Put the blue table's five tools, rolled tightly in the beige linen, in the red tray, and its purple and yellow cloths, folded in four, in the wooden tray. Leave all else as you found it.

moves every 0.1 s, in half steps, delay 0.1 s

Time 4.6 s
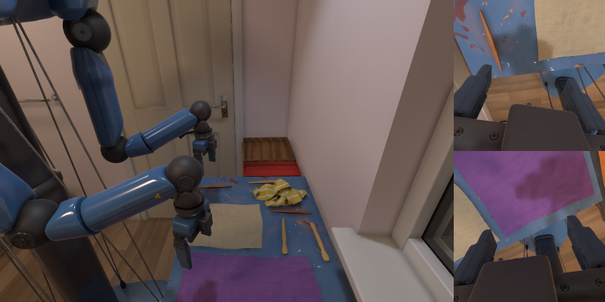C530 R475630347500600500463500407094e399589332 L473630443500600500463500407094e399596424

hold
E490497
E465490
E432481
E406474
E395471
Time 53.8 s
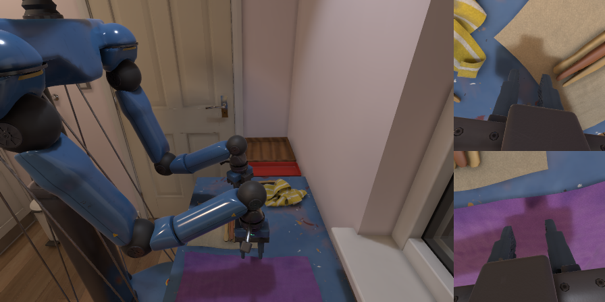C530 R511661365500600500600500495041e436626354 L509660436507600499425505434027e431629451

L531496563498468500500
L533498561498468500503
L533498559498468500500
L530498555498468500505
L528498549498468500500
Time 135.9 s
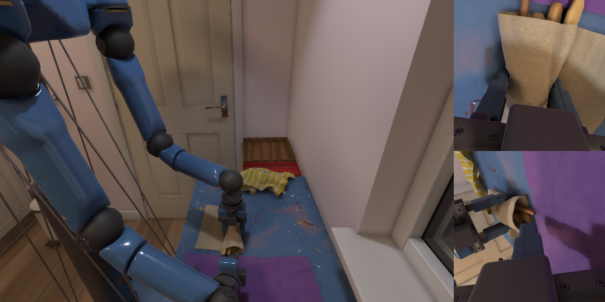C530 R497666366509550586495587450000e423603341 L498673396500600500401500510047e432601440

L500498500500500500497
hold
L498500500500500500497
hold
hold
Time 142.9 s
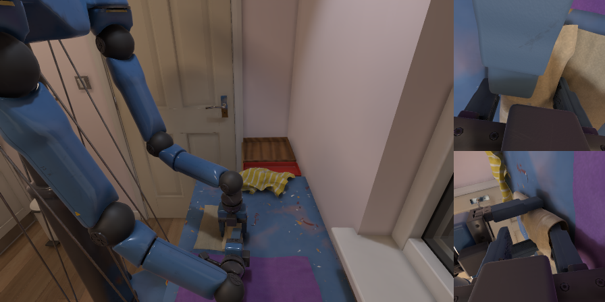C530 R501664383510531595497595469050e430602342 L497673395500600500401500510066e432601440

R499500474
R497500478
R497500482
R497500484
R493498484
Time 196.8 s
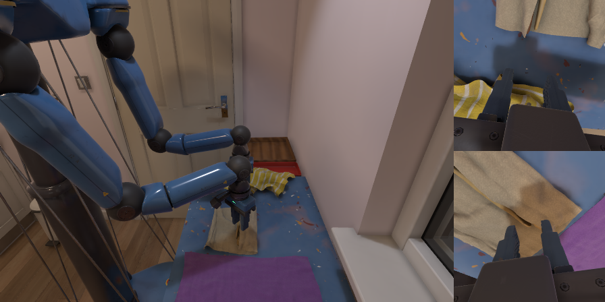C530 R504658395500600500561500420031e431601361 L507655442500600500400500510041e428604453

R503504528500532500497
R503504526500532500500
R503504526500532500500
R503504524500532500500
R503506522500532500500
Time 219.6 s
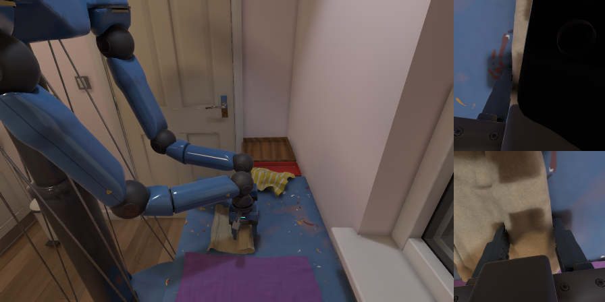C530 R507672392504600500600496493056e432600361 L510672421505600499400505507042e433602448

R502500500500500494490 L498500500500502496490
R502498500500500496490 L498500500500502498490
R500500500500502498490
R500500500500502502500 L496500500502504502500
L496502500502504504500
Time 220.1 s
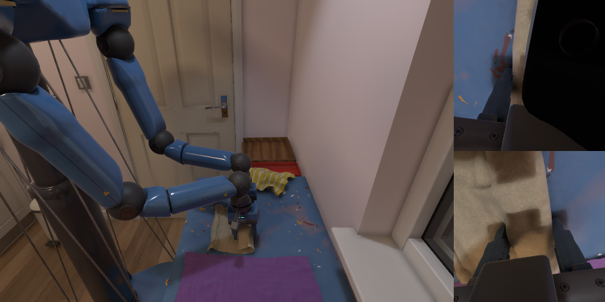C530 R508672392506600499600494493055e432601361 L510672421507600499400507506041e431602448

R500502500502500504500 L496502498500504506500
R500502500502500504500 L496502500500504506500
hold
R500502500500500502500
hold
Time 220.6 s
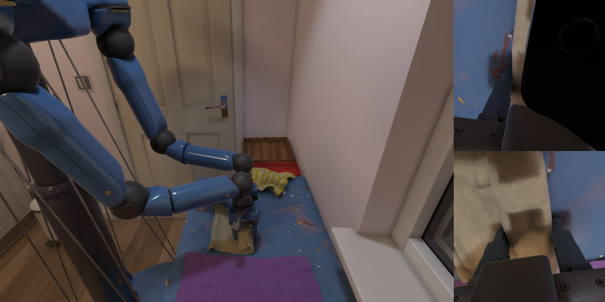C530 R508672392503600500600497493055e433600361 L510672421504600499400504506041e433602447

hold
hold
hold
hold
hold
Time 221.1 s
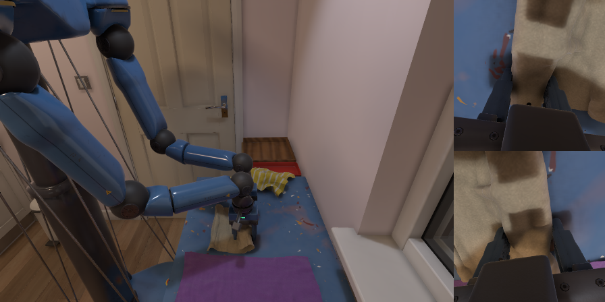C530 R507672392503600500600497493055e433600362 L510672421504600499400504506041e433602447

hold
hold
hold
hold
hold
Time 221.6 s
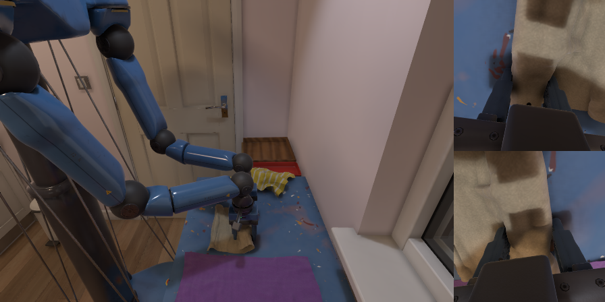C530 R507672392503600500600497493055e433600362 L510672421504600499400504506041e433602447

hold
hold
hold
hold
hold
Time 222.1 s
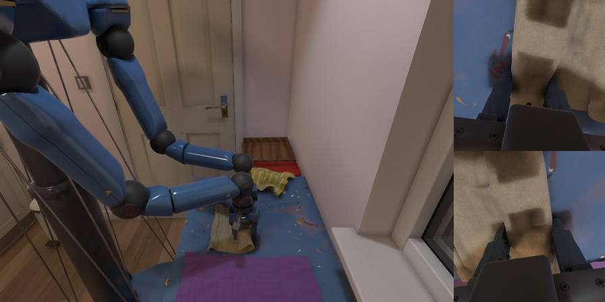C530 R507672392503600500600497493055e433600362 L510672421504600499400504506041e433602447

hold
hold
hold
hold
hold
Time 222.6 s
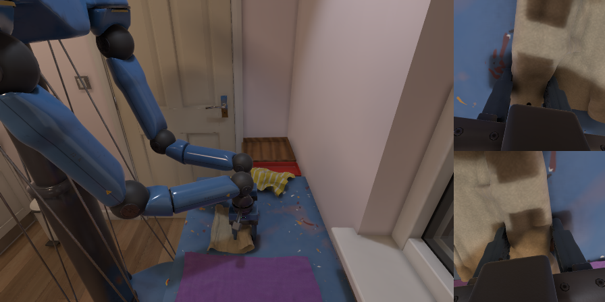C530 R507672392503600500600497493055e433600362 L510672421504600500400504506041e433602447

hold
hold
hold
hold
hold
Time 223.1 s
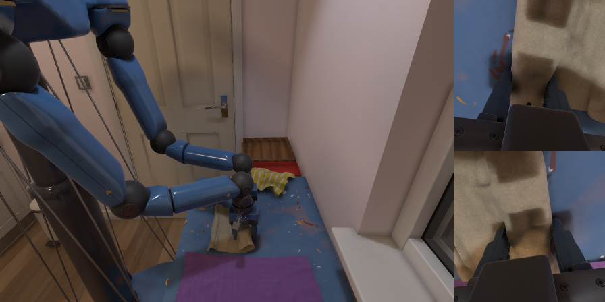C530 R507672392503600500600497493055e433600362 L510672421504600500400504506041e433602447

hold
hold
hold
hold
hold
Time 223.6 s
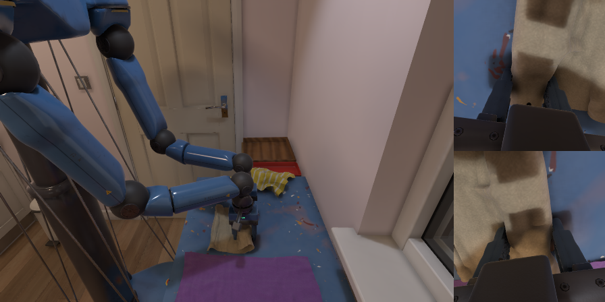C530 R507672392503600500600497493056e433600362 L510672421504600500400504506042e433602447

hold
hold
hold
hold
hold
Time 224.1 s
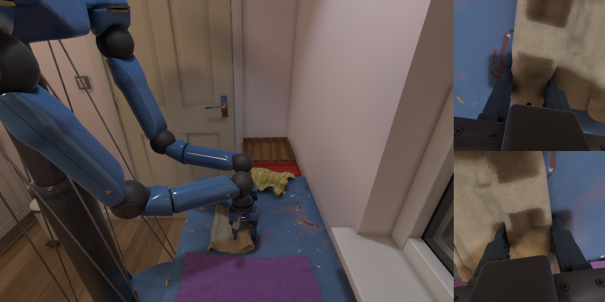C530 R507672392503600500600497493056e433600362 L510672421504600500400504506041e433602447

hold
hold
R500500500500502494500
R500496500499502488500
R498494500499500484500
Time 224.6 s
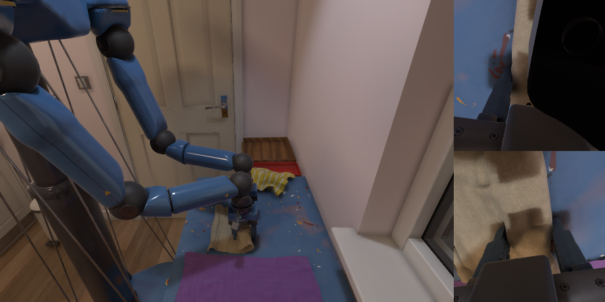C530 R507672392507600499599493492056e431601361 L510672421504600499400504506041e433602447

R498494502499500484500
R500494502499500486500
R502496502499500486500
R504496500499500484500
R504496500501500486500
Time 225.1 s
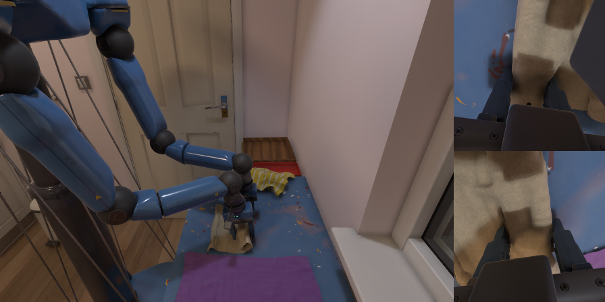C530 R507671392520598498598480492055e424603359 L510672421504600499400504507041e433602447

R502496502502500490500
R502498502
hold
hold
hold
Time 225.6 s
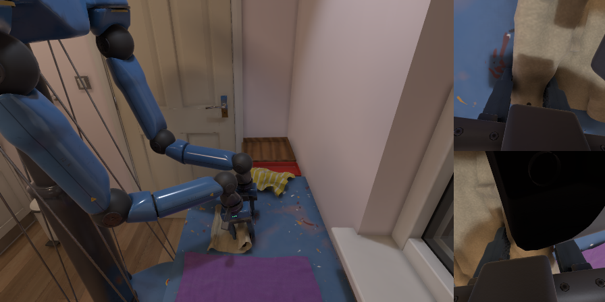C530 R507670392524597498597476492047e422604358 L510672421504600499400504507032e433602448

R502502500500500500490 L500502498500502502490
R500500500500500500490 L502498498500500500490
R498500500500500500490 L502498500500500500490
R498500500500500500490 L500500500500502500490
R500500500500500500490 L500500500500500500490
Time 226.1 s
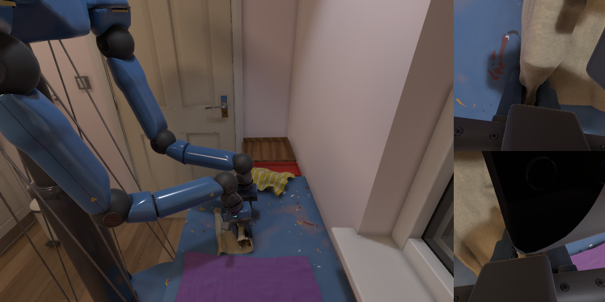C530 R507670392524597498597476492036e422604358 L510672421503600499400503508022e433602447

R500500500500500500490 L500500500500500500490
R500500500500500500490 L500500500500500500490
R500500500500500500490 L498502500
R500502500500500500490
R500502500500498500490
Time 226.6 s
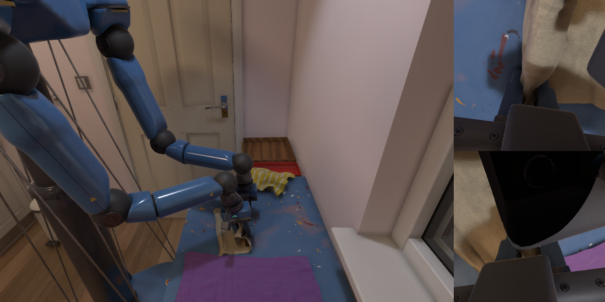C530 R507670392524597498597476492027e422604358 L510672421503600499400503507019e433602447

R500502500500498500490 L500502500502500500504
R500502500500500500490
L500502498500500500500
hold
hold
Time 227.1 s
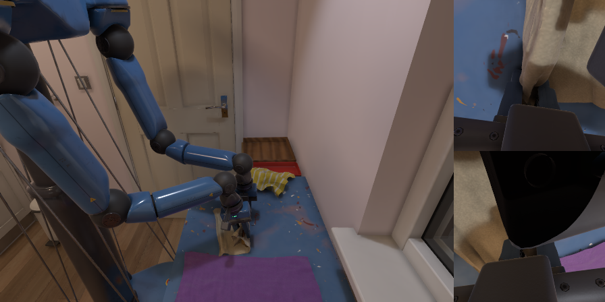C530 R507670392525597498597475492020e422604358 L510672421504600500400504508020e433602447

hold
hold
hold
hold
hold
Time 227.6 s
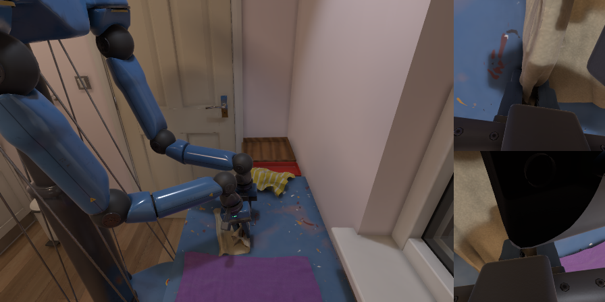C530 R507670392525597498597475492020e422604358 L510672421504600500400504508020e433602447

hold
hold
hold
hold
R502502502
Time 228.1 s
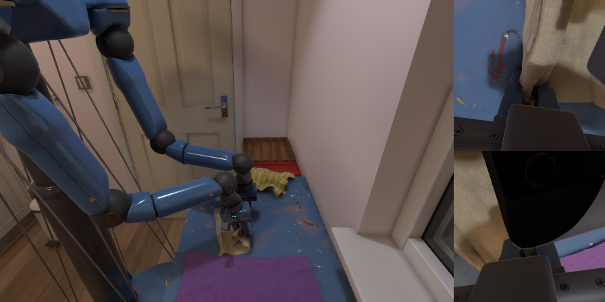C530 R507670392525597498597475492020e422604358 L510672421504600500400504508020e433602447

hold
hold
hold
hold
hold
hold
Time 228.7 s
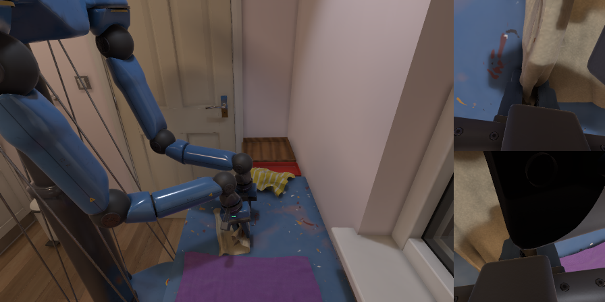C530 R507670392525597498597475492020e421604358 L510672421504600500400504508020e433602447

hold
hold
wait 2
R506506502500500508510
R506508502501500514522 L502504500500498502500
R508510502501498516500 L502504498
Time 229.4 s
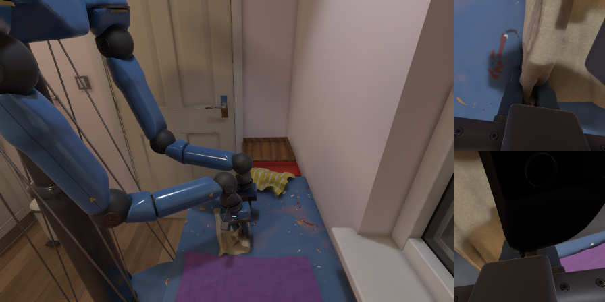C530 R507670392521598499597479492024e424603359 L509672421504600500400504508020e433602447

R506510500501498518525 L502502500500500504500
R504508498501500516500
R500506500501500516514 L502502500500500502500
R498502498501500516500 L500500500500500502500
R498500498501500514500 L498500500500500502500
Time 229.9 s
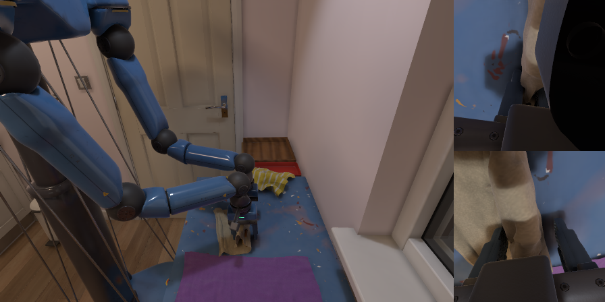C530 R508672392504600500600496492070e433600362 L510672421501600500400501508019e435601447

R498498500500500508500
hold
hold
R500500500
hold
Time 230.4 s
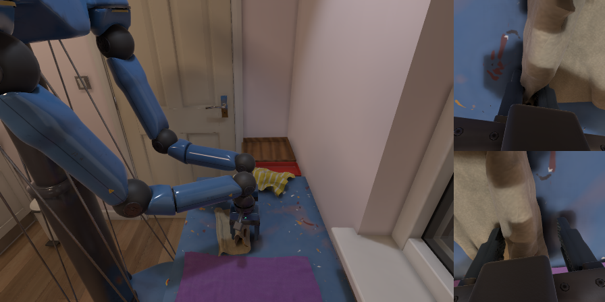C530 R508672392500600500600500492070e435599362 L510672421500600500400500508019e435601447

hold
L500500500500500500509
hold
L500500500500500500510
L500500500500500500504
L500500500500500500506
hold
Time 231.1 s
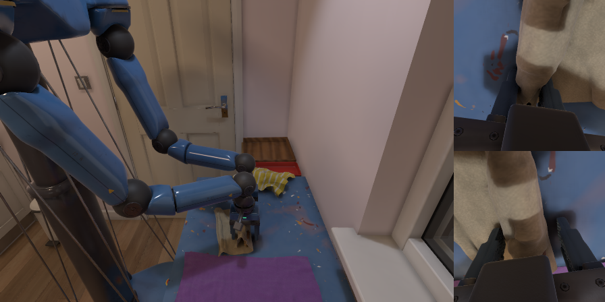C530 R508672392500600500600500492070e435599362 L510672421500600500400500508029e435601447

hold
hold
L500498500500500500505
hold
hold
